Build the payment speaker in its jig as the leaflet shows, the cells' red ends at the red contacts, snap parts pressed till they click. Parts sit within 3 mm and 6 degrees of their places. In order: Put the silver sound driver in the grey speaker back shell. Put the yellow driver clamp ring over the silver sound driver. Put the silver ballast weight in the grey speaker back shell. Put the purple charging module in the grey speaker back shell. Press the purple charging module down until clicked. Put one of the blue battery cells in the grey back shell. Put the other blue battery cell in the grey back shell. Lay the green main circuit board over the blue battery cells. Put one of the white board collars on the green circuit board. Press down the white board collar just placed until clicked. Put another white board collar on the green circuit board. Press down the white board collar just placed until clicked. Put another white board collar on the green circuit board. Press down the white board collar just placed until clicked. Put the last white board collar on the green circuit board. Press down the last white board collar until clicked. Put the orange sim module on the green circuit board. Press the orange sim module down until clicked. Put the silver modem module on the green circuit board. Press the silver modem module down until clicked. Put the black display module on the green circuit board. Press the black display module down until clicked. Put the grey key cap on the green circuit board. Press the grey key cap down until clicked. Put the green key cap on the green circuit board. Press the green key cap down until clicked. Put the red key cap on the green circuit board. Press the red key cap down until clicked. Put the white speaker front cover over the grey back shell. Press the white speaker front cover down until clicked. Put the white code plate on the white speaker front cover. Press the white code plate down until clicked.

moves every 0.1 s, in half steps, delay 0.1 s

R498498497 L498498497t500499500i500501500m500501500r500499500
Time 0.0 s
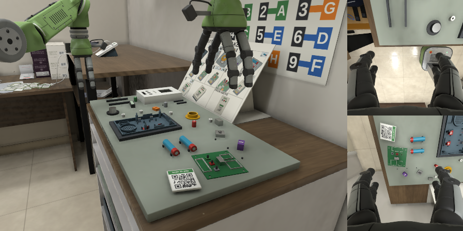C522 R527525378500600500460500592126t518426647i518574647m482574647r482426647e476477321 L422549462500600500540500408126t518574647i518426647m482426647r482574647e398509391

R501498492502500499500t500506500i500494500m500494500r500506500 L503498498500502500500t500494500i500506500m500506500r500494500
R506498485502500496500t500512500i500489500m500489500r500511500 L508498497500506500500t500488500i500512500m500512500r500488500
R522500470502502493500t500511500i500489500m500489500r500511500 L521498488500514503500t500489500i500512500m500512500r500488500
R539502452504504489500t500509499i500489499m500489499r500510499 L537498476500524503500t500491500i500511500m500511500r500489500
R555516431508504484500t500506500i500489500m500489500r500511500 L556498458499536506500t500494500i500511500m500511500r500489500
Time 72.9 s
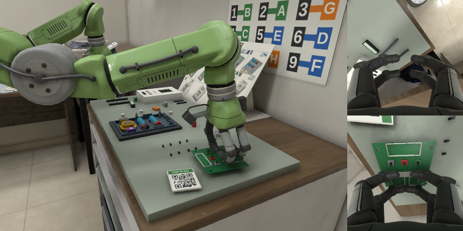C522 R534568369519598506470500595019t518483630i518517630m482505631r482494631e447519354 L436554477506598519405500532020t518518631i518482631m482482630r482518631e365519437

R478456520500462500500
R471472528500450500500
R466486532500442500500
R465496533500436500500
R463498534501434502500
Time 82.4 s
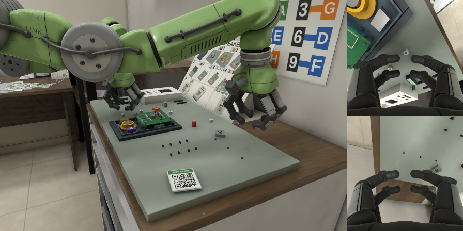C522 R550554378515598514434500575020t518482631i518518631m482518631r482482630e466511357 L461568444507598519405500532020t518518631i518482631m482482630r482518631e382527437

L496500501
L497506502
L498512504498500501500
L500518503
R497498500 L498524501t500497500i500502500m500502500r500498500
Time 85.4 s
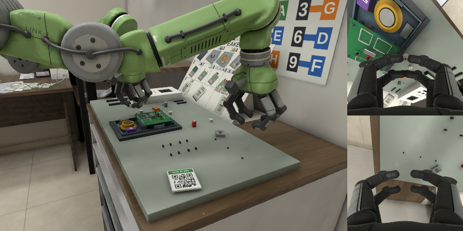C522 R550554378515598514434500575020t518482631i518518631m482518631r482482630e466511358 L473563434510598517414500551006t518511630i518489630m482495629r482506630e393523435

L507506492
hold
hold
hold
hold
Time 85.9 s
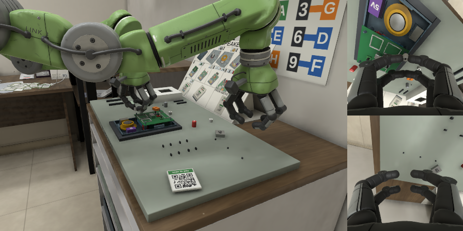C522 R550554378515598514434500575020t518482631i518518631m482518631r482482630e466511357 L476564431511598516417501556006t518511630i518489630m482495629r482506630e395524434

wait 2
L497500502500500497500
L498502504
L500506503499502498500
L500510503499502498500
L498512501
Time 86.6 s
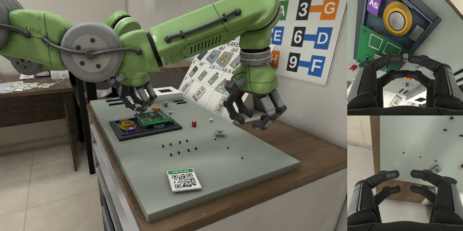C522 R550554378515598514434500575020t518482631i518518631m482518631r482482630e466511357 L476565432513598515417502556006t518511630i518489630m482495629r482506630e394525434

L497510500t500495497i500509495m500507496r500493496
L497506500t500498499i500503499m500502499r500498499
L497506502t500501500i500499500m500499500r500501500
Lt500501500m500499500r500501500
Lt500502500i500498500m500498500r500502500
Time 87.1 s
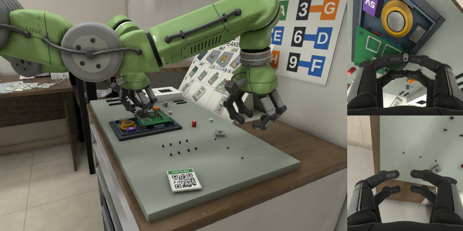C522 R550554378515598514434500575020t518482631i518518631m482518631r482482630e466511357 L476567432513598515418502556008t518513630i518488630m482493630r482507630e394526434

Lt500502500i500497501m500498500r500502500
Lt500505500i500494501m500493500r500506500
Lt500503500i500494501m500492500r500508500
Lt500501500i500494501m500493501
Li500494501
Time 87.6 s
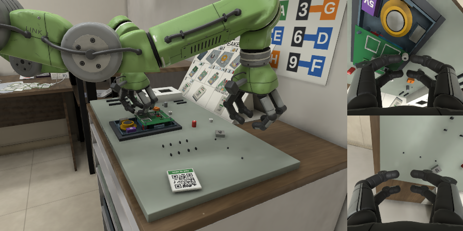C522 R550554378515598514434500575020t518482631i518518631m482518631r482482630e466511358 L476567432513598515418502556017t518517631i518484630m482486630r482514630e394526434

L499494498
L499488498
L498482501i500500501e504488499
L497484502t500496500i500502500m500503500r500498500e504488499
Re501498502 L498488501t500494500i500505500m500505500r500496500e503490500
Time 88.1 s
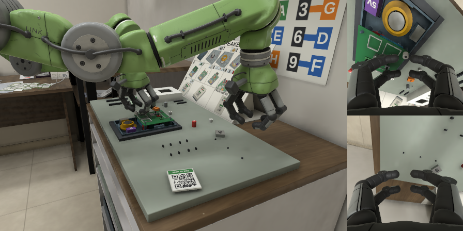C522 R550554378514598514434499575020t518482631i518518631m482518631r482482630e466510357 L476565432513598515418502556020t518516631i518480631m482484631r482516630e394524434

L498494501t500495500i500505500
Lt500497500i500505500m500505500r500496500
L498500501501498502500t500497500i500505500m500505500r500496500
Li500505500m500505500r500496500
L498500501501500502500t500497500i500505500m500505500r500496500
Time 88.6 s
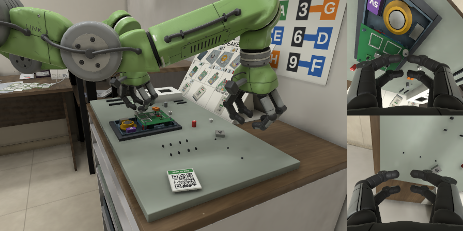C522 R550554378515598514434500575020t518482631i518518631m482518631r482482630e466510357 L476564432512598516417501556007t518509631i518487631m482491631r482511630e395523434

L500500503t500497500i500505500m500504500r500496500
Lt500496500i500505500r500496500
L498502501i500505500r500496500
L498506501t500499499i500503498m500504498r500497498
L497510500t500498498i500504497m500505497r500496497
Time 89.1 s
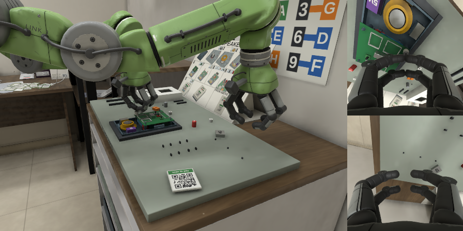C522 R550554378515598514434500575020t518482631i518518631m482518631r482482630e466510357 L476565432512598516417501556000t518506631i518493631m482494632r482507631e395523434

L496514501t500497498i500505497m500507496r500494497
L494522502t500495497i500508496m500510494r500491495
L492532503t500494497i500510495m500512493r500489494
L492536503
L492540503
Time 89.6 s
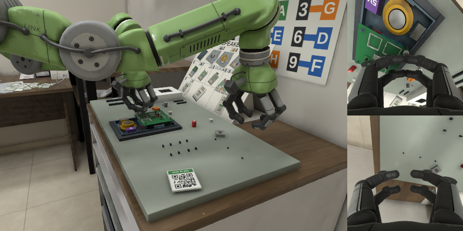C522 R549554378515598514434500575020t518482631i518518631m482518631r482482630e466510358 L476566432513598515417502556000t518505627i518493628m482495631r482507630e395524434

hold
hold
hold
L494522502
L494506502
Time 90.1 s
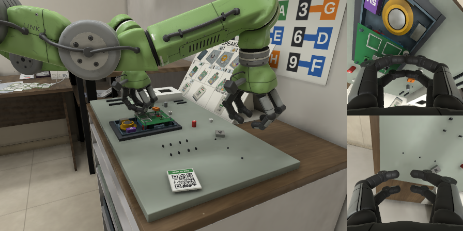C522 R549554378515598514434500575020t518482631i518518631m482518631r482482630e466510358 L476567432513598514417502556000t518505626i518493626m482496631r482506630e395524434

L496496501
L498488504t500495499i500510497m500511493
L497482515504504499500t500499500i500505498m500505496r500495496
L498480530502510499500t500507501i500495500m500494499r500504499
L498492550502518499500t500512501i500489501m500487500r500511500
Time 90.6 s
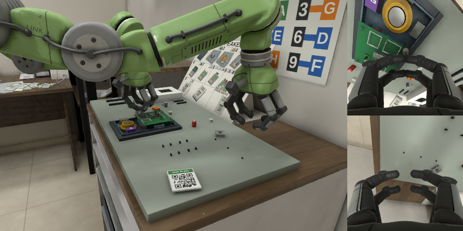C522 R550554378514598514434499575020t518482631i518518631m482518631r482482630e466510357 L477564434512598516418500558000t518506630i518494630m482495631r482507630e395523435

L502504567500524500500t500511501i500488501m500487500r500511501
L504516573500526500500i500492501
L505522568500524500500
L501522547502516499500
L498516527502508499500
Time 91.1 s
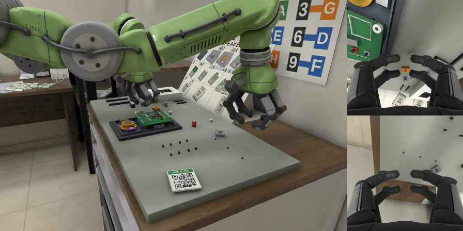C522 R550554379515598514434500575020t518482631i518518631m482518631r482482630e466510357 L477567450514598513432500573020t518518631i518482631m482482630r482518631e393525440

L497508510502504499500
hold
L497500500
hold
hold
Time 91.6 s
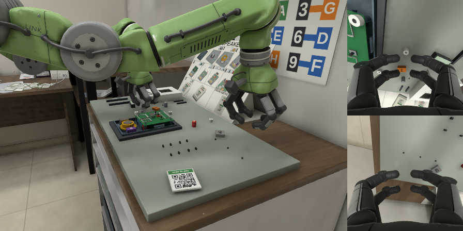C522 R550554378515598514434500575020t518482631i518518631m482518631r482482630e466510357 L477569452515598513434500575020t518518631i518482631m482481630r482518631e392525440

L498506501
L498512504498500501500
L498520504
L498522501t500495500i500503500m500502500r500497500
L497522500t500493500i500505500m500505500r500495500
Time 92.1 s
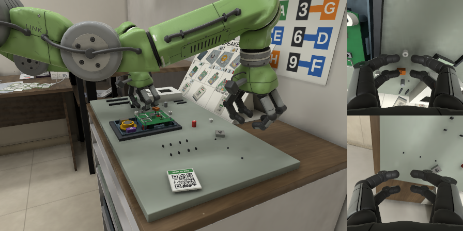C522 R550554378515598514434500575020t518482631i518518631m482518631r482482630e466510357 L478572453515598513434500575020t518518631i518482631m482482630r482518631e393526440

L497516500i500505500r500495500
Lt500496500i500505500m500505500r500495500
L497502500t500502500i500502500m500505500r500495500
Li500500499m500505500r500495500
Lm500505501r500495500
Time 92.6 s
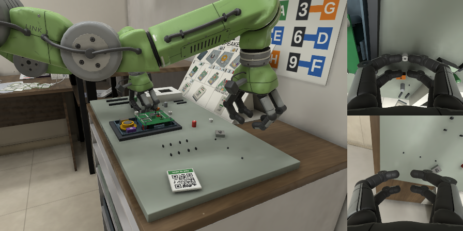C522 R550554378515598514434500575020t518482631i518518631m482518631r482482630e466510357 L477575453515598513434500575010t518513631i518487631m482488630r482511631e392527440

Li500499500m500505500r500495500
Lm500505500r500495500
Lt500498499i500503499m500502498r500498498
Lt500495498i500507497m500505496r500495496
Lm500506496r500494496
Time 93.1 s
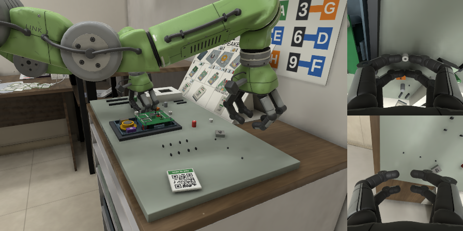C522 R550554378515598514434500575020t518482631i518518631m482518631r482482630e466510357 L477575453515598513434500575010t518513630i518487630m482493631r482506631e392527440

hold
Lt500496498
L498498501i500506497m500506497r500494497
L498496501
L498486501t500496498i500507497
L499476498
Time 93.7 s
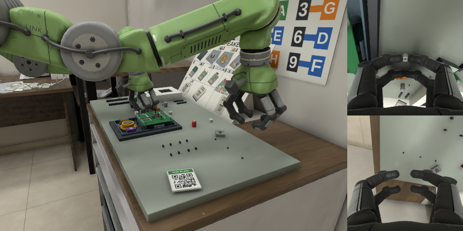C522 R550554378515598514434500575020t518482631i518518631m482518631r482482630e466510357 L478574453515598513434500575007t518511630i518488630m482494630r482505630e392527440

L508462491t500495498m500507496r500493496
L521452481i500507497
L541450468
L555458457i500508496
L561476452t500495497m500508496
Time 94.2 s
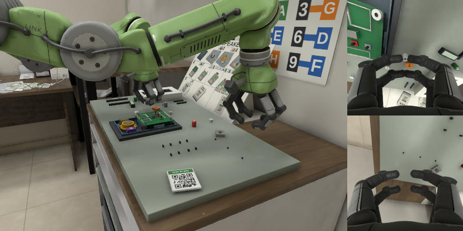C522 R550554378515598513434500575020t518482631i518518631m482518631r482482630e466510357 L486563447515598513434500575007t518511630i518488630m482494630r482505630e402522438

L557496456500502497500r500492496
L538508470i500509496
L519508482t500494497i500510495m500509495r500491495
L505504493t500494496m500510494r500490494
L499502498
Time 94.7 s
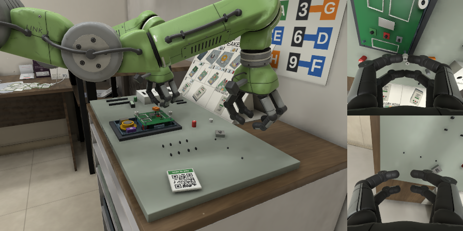C522 R550554378515598514434500575020t518482631i518518631m482518631r482482630e466510357 L495564440515598513434500576006t518511630i518489630m482494630r482505630e410520436

hold
hold
hold
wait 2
L497500502497500500500
L497502502
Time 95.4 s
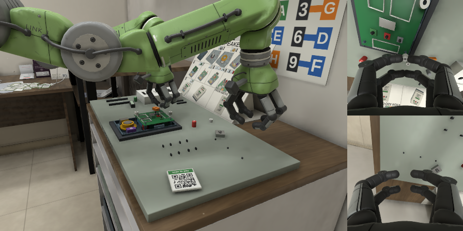C522 R550554378515598514434499575020t518482631i518518631m482518631r482482630e466510357 L495564440516598513434501576006t518511630i518488630m482494630r482505630e410520436

L497508502497500500500
L497510502
L498510501
L498510501t500495498i500508496m500508496r500493496
L497508500t500498499i500503499m500503499r500497499
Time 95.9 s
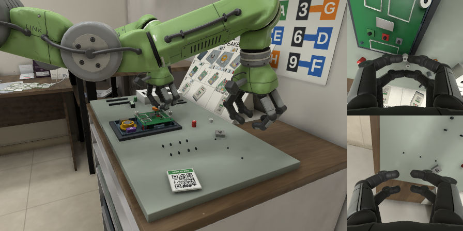C522 R550554378515598514434500575020t518482631i518518631m482518631r482482630e466510357 L495567440516598511434502576006t518511630i518488630m482494630r482505630e409521436

L496506501t500501500i500499500m500499500r500501500
Lt500501500
Lt500502500i500498500m500498500r500502500
Lt500502500i500498500m500498500r500502500
Lt500506500i500494500m500493500r500507500
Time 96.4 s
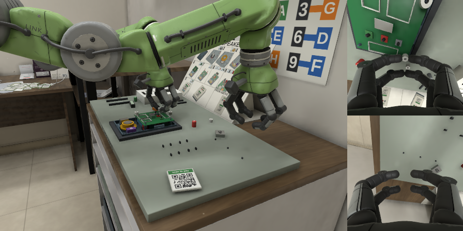C522 R550554378515598514434500575020t518482631i518518631m482518631r482482630e466510357 L495568440516598511434502576011t518513630i518487630m482491631r482507631e409521436

Lt500504500i500493500m500492500r500509500
Lt500502500i500493501
Lt500499500i500493502
Li500493502
Li500492503
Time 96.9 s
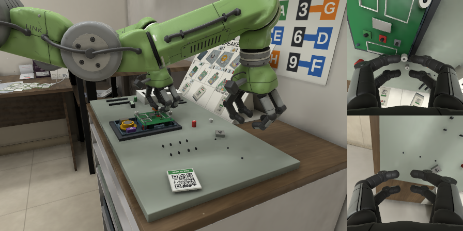C522 R550554379515598513434500575020t518482631i518518631m482518631r482482630e466510357 L495568440516598511435502576017t518517630i518484629m482484631r482516631e409521437

L500494497
L500488497i500492503
L500480497i500491503
L500478497i500491503
L499484498t500495500i500504500m500505500r500495500
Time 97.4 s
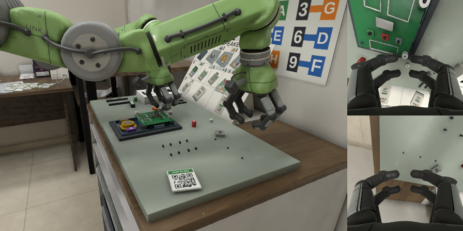C522 R550554378515598514434500575020t518482631i518518631m482518631r482482630e466510357 L495565440516598511435502576024t518516630i518476632m482483631r482516631e410520436

L498490501i500506499
Li500507499m500505500r500495500
L498498504t500497500i500506499m500505500r500495500
L500500503i500506499m500505500r500495500
L498500501503498500500t500498500i500505500m500505500r500495500
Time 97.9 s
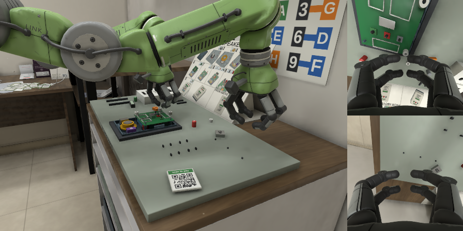C522 R550554378515598514434500575020t518482631i518518631m482518631r482482630e466510357 L496564440516598511435502576009t518510631i518485631m482491631r482509631e410520436

L498500501t500497500i500505500m500505500r500495500
Lt500496500i500505500m500504500
L498500501t500496500i500505500
L498504501t500496500i500505500
L496508501i500505500
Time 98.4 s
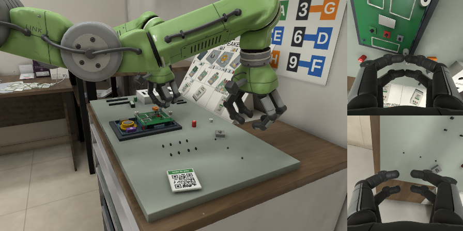C522 R550554378515598514434500575020t518482631i518518631m482518631r482482630e466510357 L496565440516598513434501575000t518505631i518491631m482494632r482507632e411520436

L496510501t500499499i500503498m500505497r500495497
L494516502t500498498i500505497m500507496r500493496
L493528501t500495497i500508495m500511494r500489494
R498498501 L491534502t500494497i500510495m500513492r500487492
L491538502
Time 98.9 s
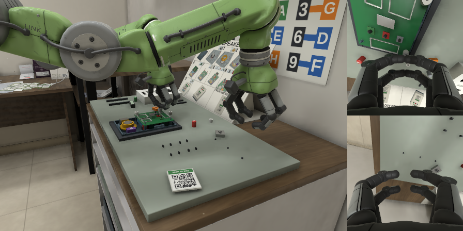C522 R549554378515598514434500575020t518482631i518518631m482518631r482482630e466510357 L496566440517598512434502575000t518504628i518493628m482495631r482506631e410521436

L491540502
Li500510497
hold
hold
hold
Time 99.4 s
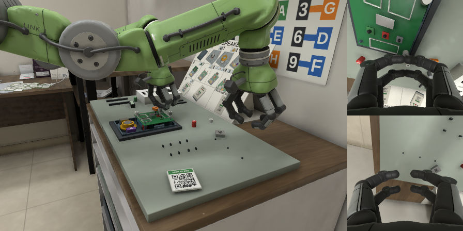C522 R549554378515598514434500575020t518482631i518518631m482518631r482482630e466510358 L496566440516598511434502575000t518505627i518492627m482495631r482506631e411521437

L491522502
L494506502
L500494503
L506486508t500495499m500512493r500488493
L517484522t500499499i500505498m500506495r500494495
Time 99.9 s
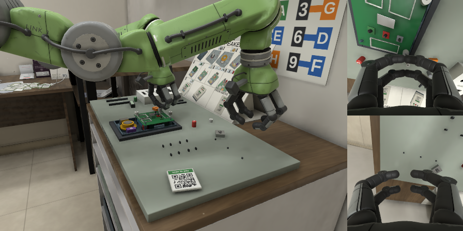C522 R550554378514598514434499575020t518482631i518518631m482518631r482482630e466510357 L497565441515598512434501575000t518504630i518493630m482495631r482506631e412520437

L525486531t500508500i500496499m500495498r500504498
L527504535t500513502i500489501m500488499r500512499
Re503500500 L529518533t500512502m500488500r500512500e527486512
L521522524t500507500
L511516514
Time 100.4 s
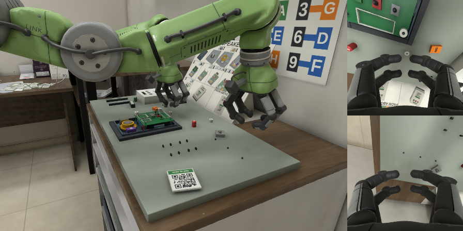C522 R550554378515598514434500575020t518482631i518518631m482518631r482482630e466510357 L504567449515598512434501575018t518518631i518483631m482483630r482517630e418517439

L501510507
L497502502i500499500
Lt500500501
hold
L498500501
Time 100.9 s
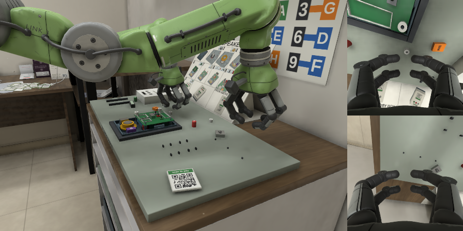C522 R550554378515598514434500575020t518482631i518518631m482518631r482482630e466510357 L504568450516598513434501575021t518518631i518482631m482482630r482518630e418517440

hold
hold
L497504502
L495512504501500502500
L495520504
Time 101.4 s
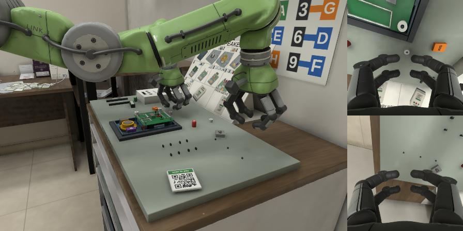C522 R550554378515598514434500575020t518482631i518518631m482518631r482482630e466510357 L504570450515598513434500575021t518518631i518482631m482482630r482518630e418517440

L497524502t500497500i500503500m500503500r500497500
L497524502t500495500i500505500m500505500r500495500
L497516502t500495500i500505500
L496508501t500496500i500505500m500505500r500495500
L497502500t500497500i500505500m500505500r500495500
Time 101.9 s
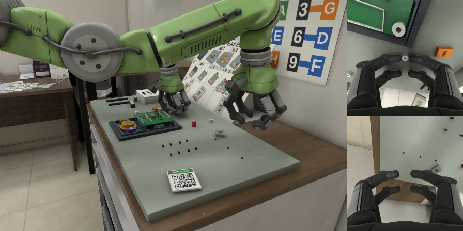C522 R550554378515598514434500575020t518482631i518518631m482518631r482482630e466510357 L504575450515598513434500575011t518513631i518486631m482487630r482513630e418519440

Lt501500500i500502500m500505500r500495500
Lt500502499i500500499m500505500r500495500
Lm500505500r500495500
Lm500505500r500495500
Lt500497499i500504499m500502498r500498498
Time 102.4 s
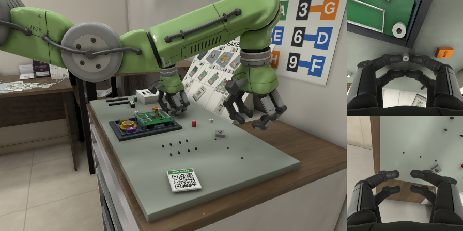C522 R550554378515598514434499575020t518482631i518518631m482518631r482482630e466510357 L504575450515598513434500575011t518514630i518487630m482493631r482507631e418519440

Lt500494499i500508497m500505496r500495496
Lt500492497i500511495m500508493r500492493
hold
Lt500493496i500511494m500509495r500491495
Lt500495498i500508497m500506498r500494498
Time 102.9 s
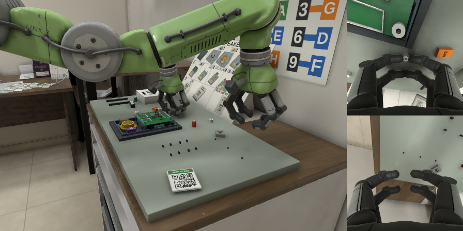C522 R550554378515598514434500575020t518482631i518518631m482518631r482482630e466510357 L504575450515598513434500575007t518512630i518489630m482494629r482506629e418519440

Lt500497499i500505498m500503499r500497499
hold
L497492502
L497482502
L495470497500502500500
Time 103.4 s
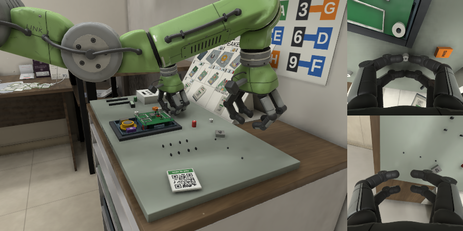C522 R550554378515598514434499575020t518482631i518518631m482518631r482482630e466510357 L504573450515598513434500575007t518512630i518489630m482494630r482506630e418518440

L490460485500506500500
L484452470500512500500
L473452450500520500500
L464460429500528500500t500496498i500506497m500504498r500496498
L455476411500534500500t500495497i500507496m500505497r500494497
